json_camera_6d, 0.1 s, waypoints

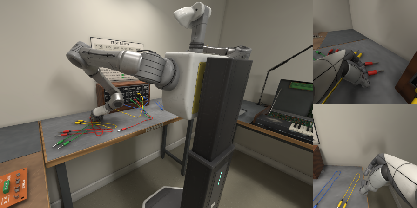R 244 -302 1313, -31 92 25, -22 -32 92, 5, tips 17 35 122, 18 67 124, 7 46 80, -11 43 71. L -426 107 1004, -36 65 67, 85 -8 53, 0, tips 18 -42 123, 19 -60 125, 7 -47 79, -11 -43 70. Base. Camera 451, 6 -95 -32
{"right": {"position": [0.244, -0.302, 1.313], "rotation": [-0.926, -0.232, -0.297, -0.216, -0.321, 0.922], "gripper": 0.005, "thumb": [0.017, 0.035, 0.122], "index": [0.018, 0.067, 0.124], "middle": [0.007, 0.046, 0.080], "ring": [-0.011, 0.043, 0.071]}, "left": {"position": [-0.426, 0.107, 1.004], "rotation": [-0.396, -0.758, 0.518, 0.847, -0.083, 0.526], "gripper": 0.000, "thumb": [0.018, -0.042, 0.123], "index": [0.019, -0.060, 0.125], "middle": [0.007, -0.047, 0.079], "ring": [-0.011, -0.043, 0.070]}, "base": [0.000, 0.000, 0.000]}

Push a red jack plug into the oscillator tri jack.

{"right": {"position": [0.244, -0.302, 1.313], "rotation": [-0.927, -0.232, -0.294, -0.213, -0.320, 0.923], "gripper": 0.006, "thumb": [0.017, 0.035, 0.122], "index": [0.018, 0.066, 0.124], "middle": [0.007, 0.046, 0.079], "ring": [-0.010, 0.044, 0.070]}, "left": {"position": [-0.412, 0.106, 1.012], "rotation": [-0.363, -0.762, 0.536, 0.872, -0.075, 0.484], "gripper": 0.000, "thumb": [0.020, -0.056, 0.117], "index": [0.022, -0.046, 0.117], "middle": [0.007, -0.047, 0.074], "ring": [-0.011, -0.043, 0.066]}, "base": [0.000, 0.000, 0.000]}
